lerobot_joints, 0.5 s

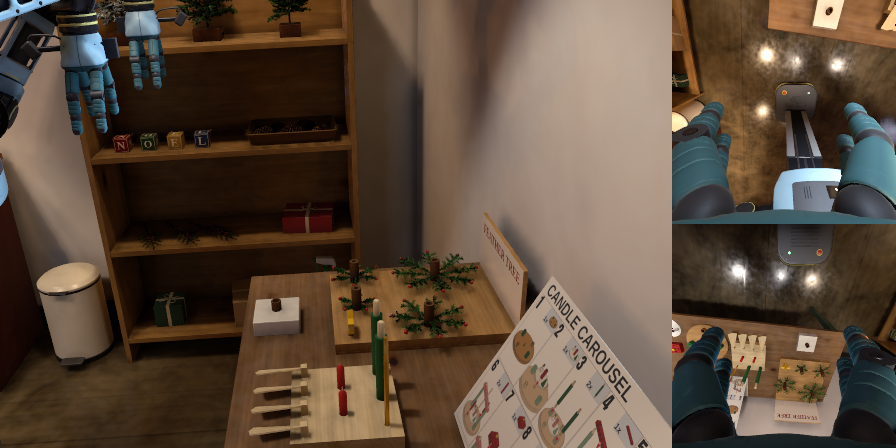R joints 152 40 -116 101 137 -100 -36, 376 -167 521, 0 0 -100, 0 100 0, 112, tips 19 -66 131, 19 66 131, -19 66 131, -19 -66 131. L joints 149 25 -121 82 -39 98 -44, 437 128 531, 0 0 -100, 0 -100 0, 112, tips 19 66 131, 19 -66 131, -19 -66 131, -19 66 131. Torso joints 785. Base. Camera 603 -1255 752, 14 91 -39, 98 -17 -5
{"right_j1.pos": 152.4, "right_j2.pos": 40.3, "right_j3.pos": -116.0, "right_j4.pos": 101.0, "right_j5.pos": 137.2, "right_j6.pos": -100.3, "right_j7.pos": -36.0, "right_grip.pos": 100, "right_thumb_x.pos": 18.6, "right_thumb_y.pos": -65.8, "right_thumb_z.pos": 131.2, "right_index_x.pos": 18.6, "right_index_y.pos": 65.7, "right_index_z.pos": 131.2, "right_middle_x.pos": -18.6, "right_middle_y.pos": 65.7, "right_middle_z.pos": 131.2, "right_ring_x.pos": -18.6, "right_ring_y.pos": -65.7, "right_ring_z.pos": 131.2, "left_j1.pos": 148.8, "left_j2.pos": 24.8, "left_j3.pos": -121.4, "left_j4.pos": 82.2, "left_j5.pos": -39.5, "left_j6.pos": 98.2, "left_j7.pos": -44.1, "left_grip.pos": 100, "left_thumb_x.pos": 18.6, "left_thumb_y.pos": 66.1, "left_thumb_z.pos": 131.0, "left_index_x.pos": 18.6, "left_index_y.pos": -66.1, "left_index_z.pos": 131.0, "left_middle_x.pos": -18.6, "left_middle_y.pos": -66.1, "left_middle_z.pos": 131.0, "left_ring_x.pos": -18.6, "left_ring_y.pos": 66.1, "left_ring_z.pos": 131.0, "t1.pos": 785.4, "forward.pos": 0.0, "left.pos": 0.0, "turn_left.pos": 0.0}

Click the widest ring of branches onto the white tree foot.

{"right_j1.pos": 152.4, "right_j2.pos": 40.4, "right_j3.pos": -116.0, "right_j4.pos": 101.0, "right_j5.pos": 137.2, "right_j6.pos": -100.3, "right_j7.pos": -36.0, "right_grip.pos": 100, "right_thumb_x.pos": 18.6, "right_thumb_y.pos": -65.8, "right_thumb_z.pos": 131.2, "right_index_x.pos": 18.6, "right_index_y.pos": 65.7, "right_index_z.pos": 131.2, "right_middle_x.pos": -18.6, "right_middle_y.pos": 65.7, "right_middle_z.pos": 131.2, "right_ring_x.pos": -18.6, "right_ring_y.pos": -65.7, "right_ring_z.pos": 131.2, "left_j1.pos": 148.8, "left_j2.pos": 24.8, "left_j3.pos": -121.4, "left_j4.pos": 82.2, "left_j5.pos": -39.4, "left_j6.pos": 98.3, "left_j7.pos": -44.1, "left_grip.pos": 100, "left_thumb_x.pos": 18.6, "left_thumb_y.pos": 66.1, "left_thumb_z.pos": 131.0, "left_index_x.pos": 18.6, "left_index_y.pos": -66.1, "left_index_z.pos": 131.0, "left_middle_x.pos": -18.6, "left_middle_y.pos": -66.1, "left_middle_z.pos": 131.0, "left_ring_x.pos": -18.6, "left_ring_y.pos": 66.1, "left_ring_z.pos": 131.0, "t1.pos": 785.4, "forward.pos": 107.8, "left.pos": -43.9, "turn_left.pos": -1.7}
